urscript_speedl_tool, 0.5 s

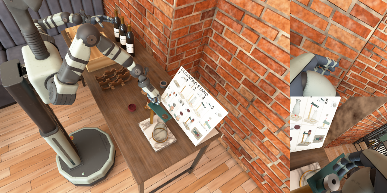R 52 838 649, 2 100 -1, 81 -2 -59, 38, tips 13 14 104, 20 65 105, 5 65 105, -8 34 55. L -243 691 1177, 81 18 -56, -57 2 -82, 81, tips 13 10 103, 18 -89 104, 3 -89 105, -11 -90 102. Base. Camera 1112, 1 78 63, 100 -1 0

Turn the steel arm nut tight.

speedl(in_tool([0.001, 0.000, 0.003, -0.01, -0.03, -1.96]), a=5) # right
rq_move(133) # right
set_thumb([0.000, 0.000, 0.000]) # right
set_index([0.000, 0.000, 0.000]) # right
set_middle([0.000, 0.000, 0.000]) # right
set_ring([0.000, 0.000, 0.000]) # right
speedl(in_tool([0.000, 0.000, 0.001, 0.00, 0.00, 0.00]), a=5) # left
rq_move(0) # left
set_thumb([0.000, 0.000, 0.000]) # left
set_index([0.000, 0.000, 0.000]) # left
set_middle([0.000, 0.000, 0.000]) # left
set_ring([0.000, 0.000, 0.000]) # left
set_base([0.000, 0.000, 0.000])
